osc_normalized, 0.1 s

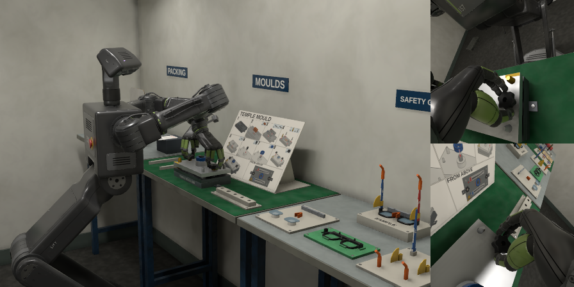R 419 -38 84, 2 2 -100, 32 -95 -1, 34, tips 9 22 124, 24 69 126, 6 72 126, -9 43 56, -22 41 51. L 386 157 88, -1 -2 -100, 80 60 -2, 34, tips 17 -21 125, 24 -70 125, 6 -70 126, -10 -42 56, -22 -42 51. Base. Camera -386 -1927 600, 39 90 -20, 92 -39 -1

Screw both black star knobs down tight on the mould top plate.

[-0.002, -0.002, 0.000, -0.001, 0.005, -0.007, 0.07, 0.007, -0.029, 0.000, 0.001, 0.038, 0.000, 0.000, 0.035, 0.002, -0.001, -0.006, 0.008, 0.000, 0.000, 0.000, 0.000, 0.000, 0.000, 0.000, 0.000, 0.000, 0.09, 0.001, 0.018, 0.002, 0.006, -0.029, 0.001, 0.000, -0.029, 0.002, 0.003, 0.003, 0.008, -0.002, 0.006, 0.007, 0.000, 0.000, 0.000]
